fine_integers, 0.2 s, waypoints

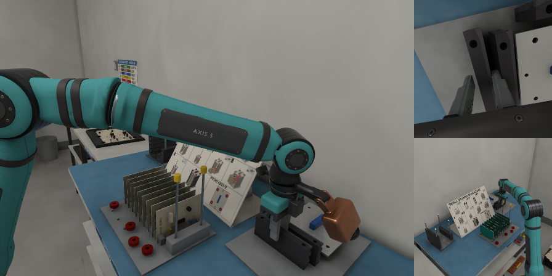R 616 -549 60, 8 -1 -100, 98 -17 8, 28. Base. Camera 120 -718 463, 72 61 -32, 66 -75 4
61606,-54856,6010,23582,19820,801,2757,0,0,0

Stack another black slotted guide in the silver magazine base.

61615,-54862,5741,24076,20230,10,2750,-3,1,0
